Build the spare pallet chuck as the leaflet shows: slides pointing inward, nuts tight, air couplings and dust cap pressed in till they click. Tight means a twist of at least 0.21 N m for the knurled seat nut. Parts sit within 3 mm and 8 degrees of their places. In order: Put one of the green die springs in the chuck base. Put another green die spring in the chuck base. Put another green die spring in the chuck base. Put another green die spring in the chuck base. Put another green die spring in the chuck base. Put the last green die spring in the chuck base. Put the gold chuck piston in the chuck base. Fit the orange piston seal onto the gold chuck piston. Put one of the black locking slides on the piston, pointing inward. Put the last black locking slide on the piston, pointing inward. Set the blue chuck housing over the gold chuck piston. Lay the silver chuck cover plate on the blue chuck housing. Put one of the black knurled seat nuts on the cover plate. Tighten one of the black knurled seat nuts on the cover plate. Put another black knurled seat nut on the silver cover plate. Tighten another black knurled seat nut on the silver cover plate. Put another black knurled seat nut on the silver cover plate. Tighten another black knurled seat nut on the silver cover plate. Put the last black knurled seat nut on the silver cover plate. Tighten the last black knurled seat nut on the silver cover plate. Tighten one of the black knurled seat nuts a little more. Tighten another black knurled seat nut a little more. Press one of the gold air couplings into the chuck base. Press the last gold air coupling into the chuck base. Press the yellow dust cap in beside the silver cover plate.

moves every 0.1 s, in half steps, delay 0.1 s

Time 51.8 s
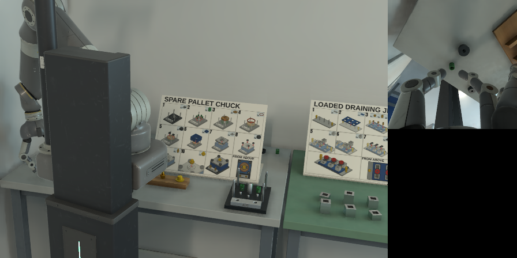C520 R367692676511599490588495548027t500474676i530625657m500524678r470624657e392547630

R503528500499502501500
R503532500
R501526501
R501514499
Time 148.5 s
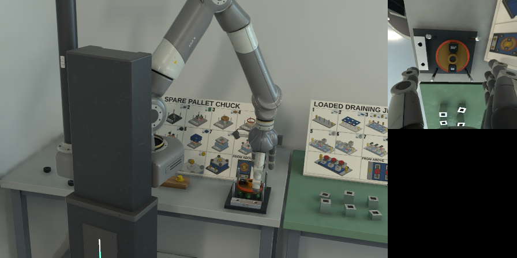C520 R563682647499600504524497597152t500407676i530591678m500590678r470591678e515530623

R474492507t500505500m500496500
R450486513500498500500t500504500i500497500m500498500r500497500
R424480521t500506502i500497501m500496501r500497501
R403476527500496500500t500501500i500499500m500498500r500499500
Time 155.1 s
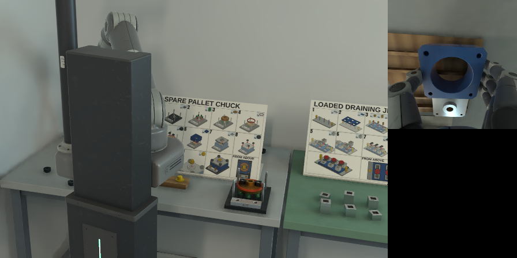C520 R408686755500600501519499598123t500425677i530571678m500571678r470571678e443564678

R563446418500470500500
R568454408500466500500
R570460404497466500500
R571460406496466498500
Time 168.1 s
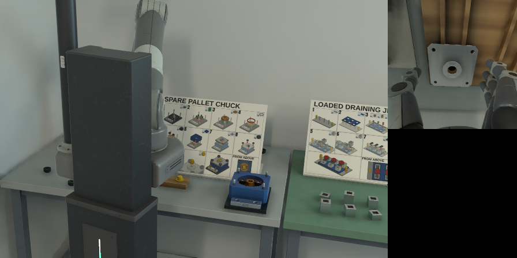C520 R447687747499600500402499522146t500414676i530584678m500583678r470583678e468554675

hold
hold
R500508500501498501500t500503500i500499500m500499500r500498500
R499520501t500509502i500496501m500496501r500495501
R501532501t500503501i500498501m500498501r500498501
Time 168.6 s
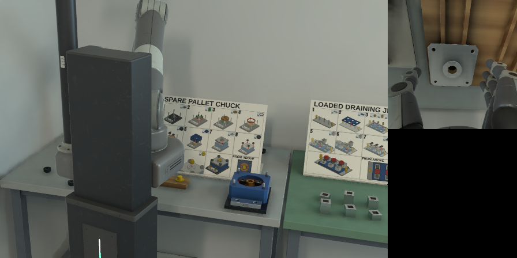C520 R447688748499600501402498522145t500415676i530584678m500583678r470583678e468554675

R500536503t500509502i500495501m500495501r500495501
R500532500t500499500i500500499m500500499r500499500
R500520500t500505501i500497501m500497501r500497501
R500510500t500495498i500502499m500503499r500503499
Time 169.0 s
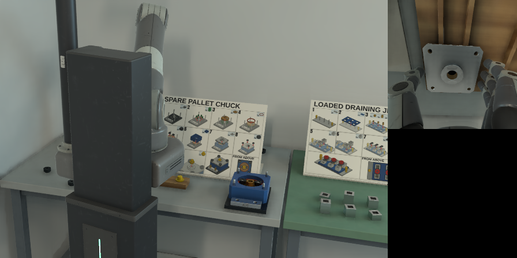C520 R447694748498600500402498521135t500421678i530580679m500580679r470579679e468558678

hold
Rm500502499
Rt500497499
Rt500504500i500497500m500496500r500496500
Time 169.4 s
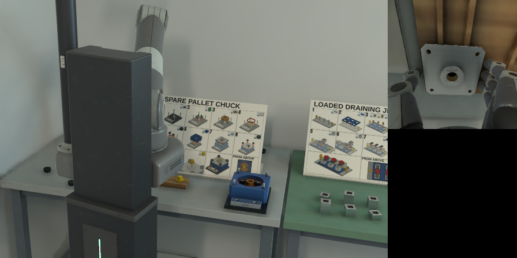C520 R447696748498600501402498521141t500417676i530581678m500581678r470581678e468559679

Rt500506500i500495500m500495500r500495500
Rt500505500r500495500
Ri500496500m500496500r500495500
Ri500496500m500496500r500495500
Rt500502500i500496500m500496500r500495500
Rt500503500i500496500m500496500r500501500
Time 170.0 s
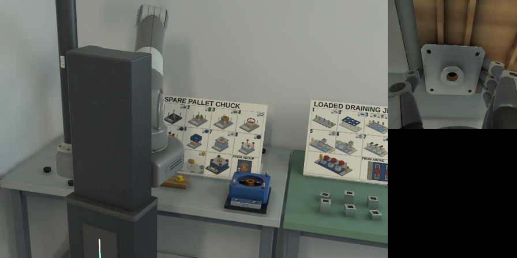C520 R447696748498600501402498521130t500422676i530575678m500575678r470574678e468559679

Rt500499500i500501500m500501500r500499500
Rt500509502i500496501m500496501r500495501
Rt500519503i500490502m500490502r500489502
R501498499t500528503i500485502m500485502r500485502
R501488499t500526502
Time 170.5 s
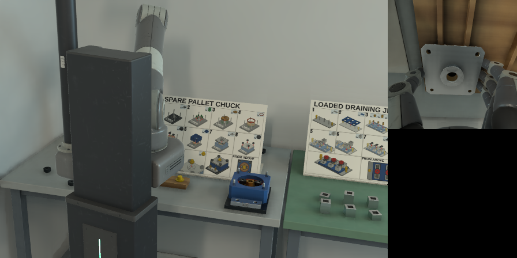C520 R447696748498600501402498521125t500424677i530573679m500573679r470572678e468559679

R499474493t500526501i500485501m500485501r500484501
R491456473500504500500
R483442448500508500500r500485501
R478430420500512500500t500527501
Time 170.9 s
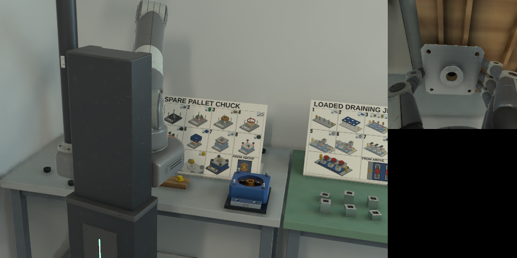C520 R446691744498600500403498523124t500424677i530572679m500571679r470571678e468555676

R478430398500514500500
R485438386500514500500
R497444384499514499500
R518448386497512500500
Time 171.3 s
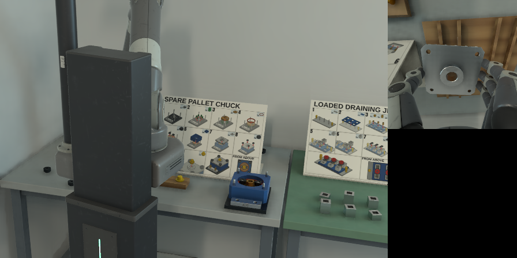C520 R441679721498600501406498533124t500424676i530572679m500572679r470571678e465538661

R538452390497508500500
R564464401497506500500
R583474413
R601484427
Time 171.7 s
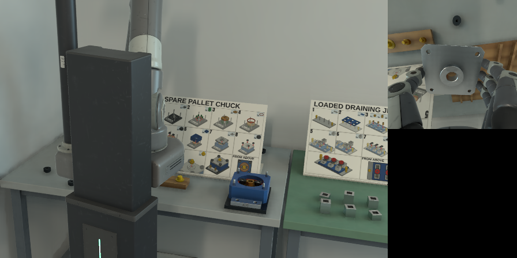C520 R451671698498600501408498539124t500424676i530572679m500572678r470571678e468524641

R610490437497496500500
R616494443
R616494446499496499500
R616496446499494499500
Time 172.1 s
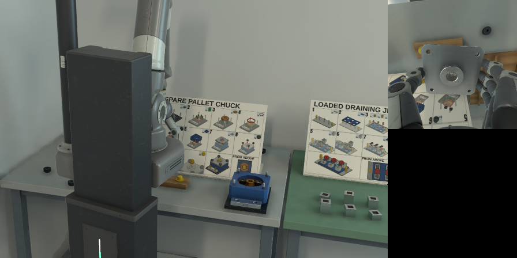C520 R475670684498600501407498537124t500424676i530572679m500572678r470571678e475519629

R614496447499494499500
R617498450499496499500
R617498450499496499500
R617498450500494497500
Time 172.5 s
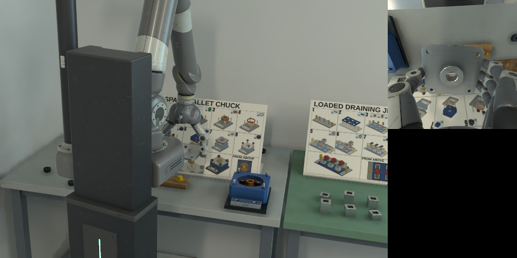C520 R500671672497600501406497533124t500424676i530572679m500572678r470571678e482518622

R617498450500494497500
R618500452497494497500
R618502452497494497500
R618508452500496497500
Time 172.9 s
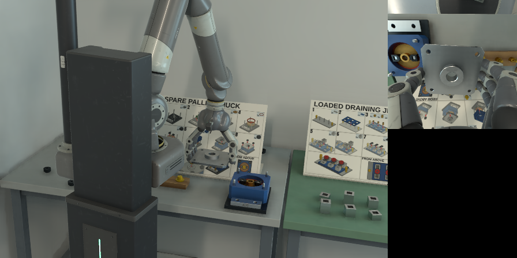C520 R525672661498600500404498528124t500424676i530572679m500572678r470571678e491519620

R614510453500496497500
R604514459499494499500e556524505
R588516469e551524508
R560512480500498497500
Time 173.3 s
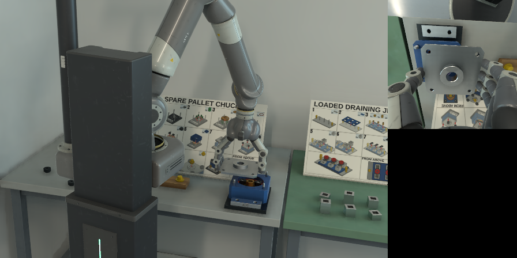C520 R549676651497600500403497524124t500424676i530572679m500572678r470571678e505524619

R536506486
R514498495
hold
R499492501
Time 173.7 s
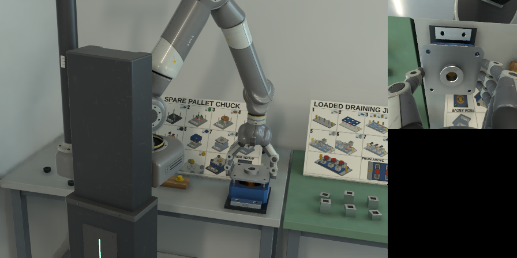C520 R556679649498600501403498523124t500424676i530572678m500571678r470571678e511527619

hold
R500494500
R500504500
R499512501500498500500
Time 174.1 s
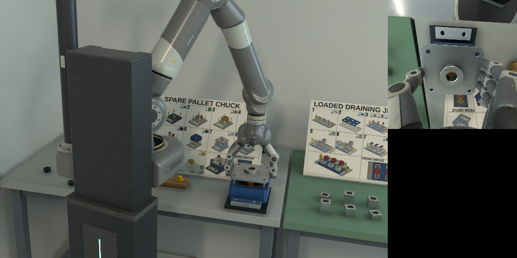C520 R556679649499600501403499523124t500424676i530572678m500571678r470571678e511527619

R499514501
R499510501
R499504501
R499500501
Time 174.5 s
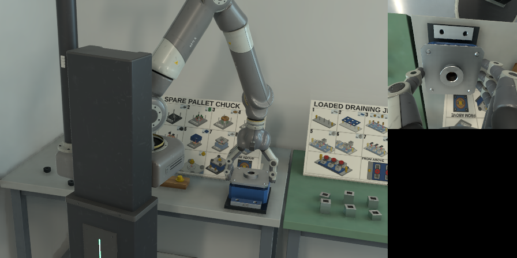C520 R556683649498600500403498522124t500424676i530572678m500571678r470571678e514529621

hold
R499496499
R497498497
R499498496
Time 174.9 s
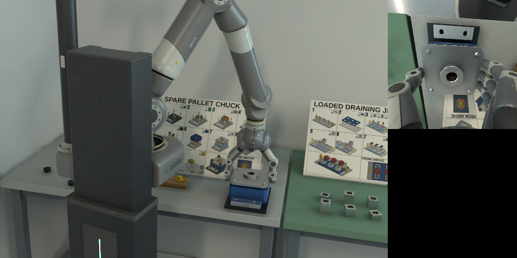C520 R556684649499600500403499522124t500424676i530572678m500571678r470571678e514529621

R500498497499500501500
R501496499
R503494500
R501494501
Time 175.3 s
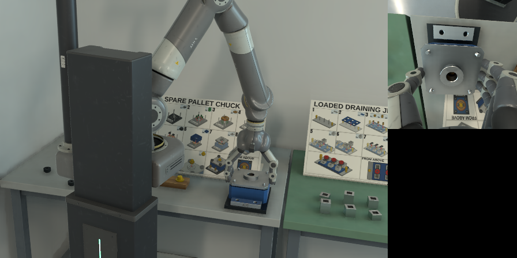C520 R556684649498600500403499523124t500424676i530572678m500571678r470571678e515530622

hold
hold
R499492499
hold
hold
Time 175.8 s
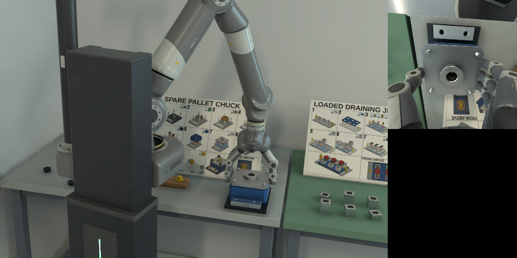C520 R556685649498600500403499523124t500424676i530572678m500571678r470571678e515530622

hold
R500496500
R500498500
R500498500
R499498499
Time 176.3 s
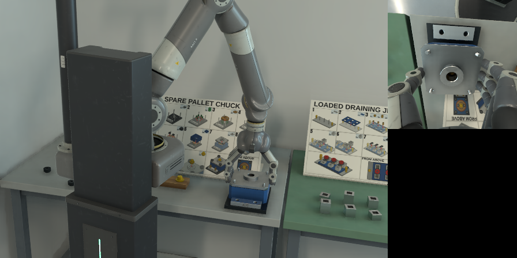C520 R556685649498600500403499523124t500424676i530572678m500571678r470571678e516530622

hold
hold
R500502500t500514502i500493501m500493501r500493501
Rt500501500i500500501m500500501r500500501
Rt500498500i500501500m500501500r500501500
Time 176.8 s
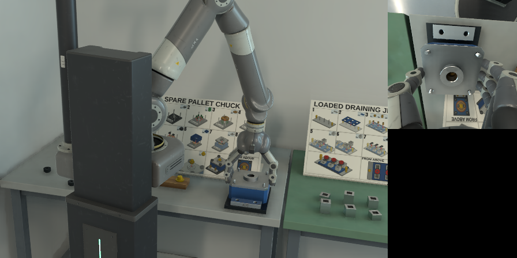C520 R556686649498600500403498523124t500424676i530572678m500572678r470572678e516530622

Rt500497500i500502500m500502500r500502500
Rt500496500i500503500m500503500r500503500
Rt500493500i500508500m500508500r500508500
Rt500495500i500507500m500507500
hold
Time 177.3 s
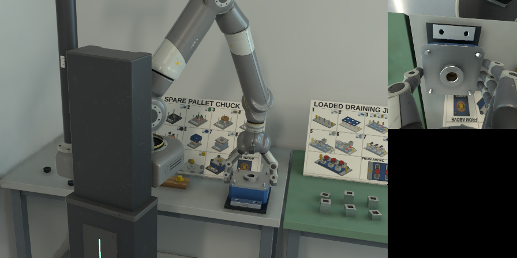C520 R556686649499600500403499522135t500419676i530577679m500577679r470577678e516531622

hold
hold
R500494500
R500488500
R497476500t500501500
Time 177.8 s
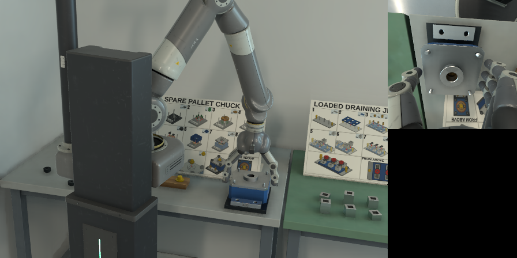C520 R556685649499600500403499522142t500416676i530582678m500581678r470582678e516530622

R497462500
R500460500
R500470500
R501484501
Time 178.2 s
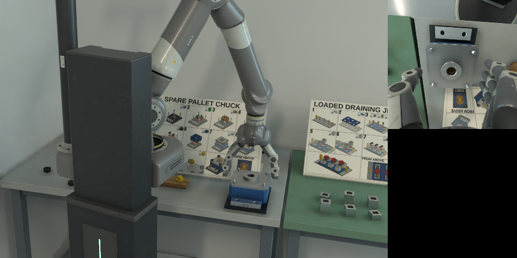C520 R556678649499600500403499522142t500416676i530582678m500581678r470582678e511527619

R500494500
hold
hold
hold
R505490509500504500500t500508500i500492500m500492500r500492500
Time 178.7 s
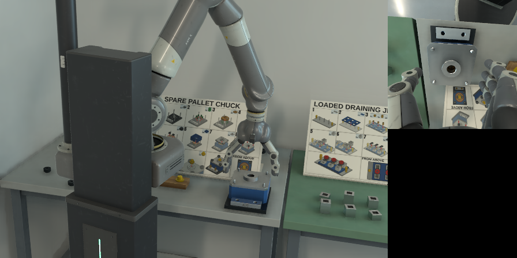C520 R556676649499600500403499522142t500417676i530582678m500581678r470582678e509526619

R509476522500508500500t500512500i500489500m500489500r500488500
R514458539500514500500i500489500m500489500r500489500
R520440555500522500500t500507500i500489500m500489500r500489500
R526424571500528500500t500505500i500489500m500489500r500488500
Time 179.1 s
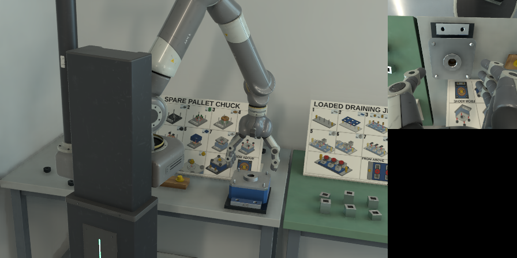C520 R558671653499600500404499529122t500426676i530572678m500572678r470571678e507525619

R530414581500532500500t500505500i500489500m500489500r500488500
R532410582500532500500t500506500i500489500m500489500r500489500
R532410582500532500500t500508500i500489500m500489500r500488500
R533410584500534500500t500509500i500489500m500489500r500488500
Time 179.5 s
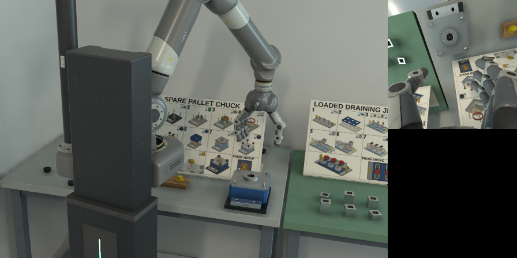C520 R564653670499600500413499550104t500432676i530559678m500559678r470558678e502523622

R533414586500534500500t500510500i500488500m500488500r500488500
R534420591500536500500t500510500i500488500m500488500r500488500
R535430598501540499500t500510500i500488500m500488500r500488500
R538452606501542499500t500510500i500488500m500488500r500488500
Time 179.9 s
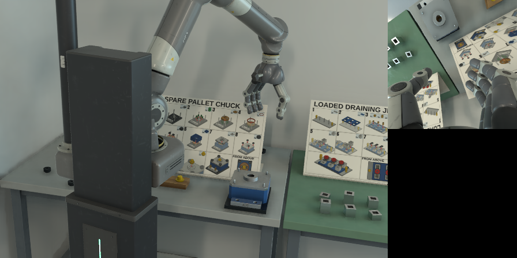C520 R572633689499600501430499571081t500441676i530546678m500546678r470544678e503526628

R539478611500544500500t500511500i500488500m500488500r500489500
R536518611500544500500t500511500i500494500m500494500r500495500
R532554603501544499500t500512500i500494500m500494500r500495500
R526582590503542497500t500512500r500498500
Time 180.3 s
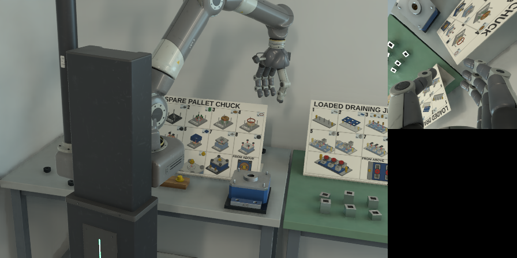C520 R580628712500600501457499590056t500453676i530533678m500532678r470532678e511538644

R521600576504538499500t500513500
R511610568504540499500t500507498i500495499m500496499r500496499
R507616564503542497500t500504500i500500499m500500499r500499500
R499618561503546497500t500503500
